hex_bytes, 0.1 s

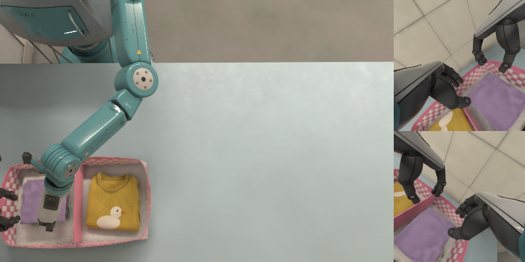R -499 1099 49, 23 97 2, 17 -3 -99, 41, tips 15 19 125, 21 75 125, 4 75 126. L -395 1099 49, -23 97 2, 17 2 99, 40, tips 15 -19 124, 21 -74 125, 4 -74 125. Base. Camera 2042, 0 97 23, 100 0 0

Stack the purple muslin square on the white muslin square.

7FE7DC7ED7F87F07EF6638007B88008008498008008498007FA8267E97F67F380E6538008488008007BD8008007B6800800800800
